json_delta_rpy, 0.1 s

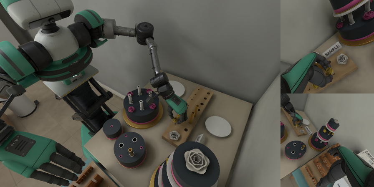R 519 -294 314, 1 0 -100, 91 41 1, 96, tips 15 -12 123, 21 106 124, 4 106 125, -13 107 122, -28 104 102. L 643 136 81, 0 0 -100, -100 0 0, 21, tips 15 -27 124, 24 -64 126, 6 -62 126, -10 -40 63, -21 -39 56. Base. Camera 796 -237 678, -49 50 -71, 78 62 -11

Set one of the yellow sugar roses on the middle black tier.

{"left": {"position": {"x": -7.2, "y": -11.6, "z": 11.1}, "rotation": {"roll": -0.1, "pitch": 0.2, "yaw": -2.0}, "grip": 0.06, "little": {"little_x": -0.2, "little_y": -0.1, "little_z": -1.1}}}
